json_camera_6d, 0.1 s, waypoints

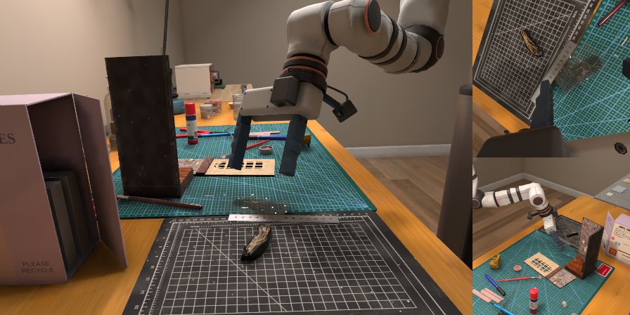R 68 13 461, -23 97 -13, -67 -6 74, 96. Camera 228, -4 -95 -31
{"arm": {"position": [0.068, 0.013, 0.461], "rotation": [-0.706, -0.254, -0.661, -0.671, -0.056, 0.739], "gripper": 0.096}}

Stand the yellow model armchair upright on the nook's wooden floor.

{"arm": {"position": [0.075, 0.010, 0.471], "rotation": [-0.760, -0.227, -0.609, -0.608, -0.080, 0.790], "gripper": 0.096}}
